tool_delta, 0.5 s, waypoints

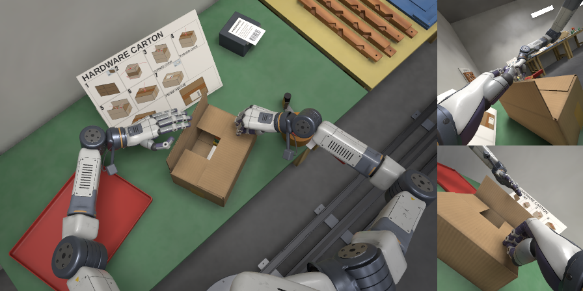R 66 1109 500, -41 90 12, -87 -43 24, 0, tips 14 46 116, 24 51 126, 4 48 124, -13 51 122, -28 53 109. L -147 1066 448, 64 77 6, -70 62 -35, 35, tips 54 -91 68, 25 -138 103, 4 -145 109, -16 -139 104, -36 -121 89. Base. Camera 2030, 0 93 38, 100 0 0

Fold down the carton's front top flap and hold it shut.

R499495506501501500500t496495502i499498499m501501501r500501500l500500500 L536508553500501500501t501501500m500500500r500501501l500500500 B500500500
